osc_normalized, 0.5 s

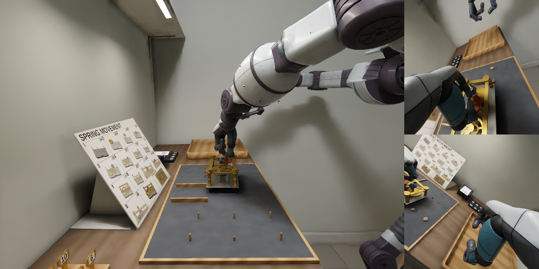R 639 -470 213, 0 0 -100, 100 9 0, 18, tips 24 31 133, 26 85 135, 9 54 93. L 733 -83 111, 1 -1 -100, -43 90 -1, 1, tips 24 -42 133, 27 -72 135, 9 -55 79. Base. Camera 793 852 357, 3 -99 -16, -100 -2 -3

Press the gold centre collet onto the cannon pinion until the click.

[0.000, 0.000, 0.000, 0.000, 0.000, 0.000, 0.69, 0.000, 0.000, 0.000, 0.000, 0.000, 0.000, 0.000, 0.000, 0.000, 0.000, -0.001, -0.039, -0.001, -0.007, 0.001, 1.00, 0.011, -0.049, -0.018, 0.011, 0.054, -0.030, 0.000, 0.000, 0.007, 0.000, 0.000, 0.000]
